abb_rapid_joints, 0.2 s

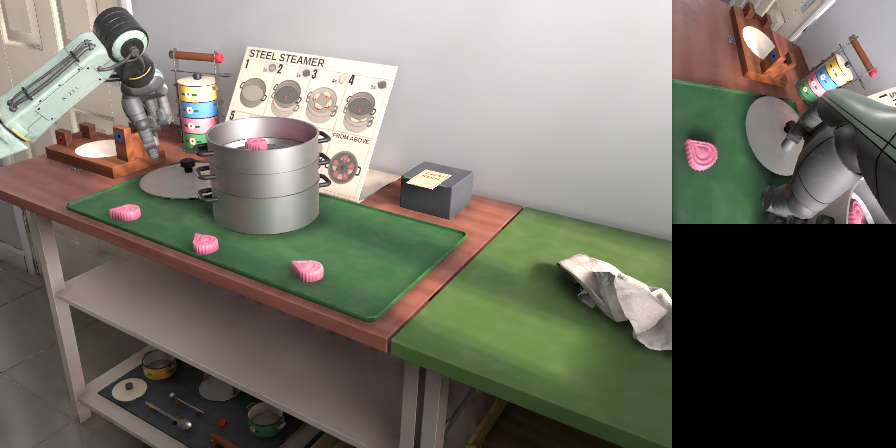R joints 44 5 120 36 -104 -68, 460 -202 158, 10 -14 -98, 81 59 0, 33, tips 19 20 149, 20 93 150, 8 52 90, -14 48 80. Torso joints 762. Camera -498 -1016 558, 83 36 -43, 40 -92 1
MoveAbsJ [43.8,4.5,120.2,35.9,-104.4,-67.7], vmax, fine, tool0;
g_MoveTo 33.4;
Set_thumb [19.5,19.8,148.9];
Set_index [19.5,92.5,150.3];
Set_middle [7.9,52.1,89.6];
Set_ring [-13.6,48.0,79.5];
Set_torso [762.5];

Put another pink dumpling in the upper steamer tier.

MoveAbsJ [42.4,-1.6,119.8,35.0,-98.9,-72.5], vmax, fine, tool0;
g_MoveTo 33.2;
Set_thumb [19.5,20.0,148.8];
Set_index [19.5,93.2,150.2];
Set_middle [7.9,52.3,89.1];
Set_ring [-13.7,48.0,79.6];
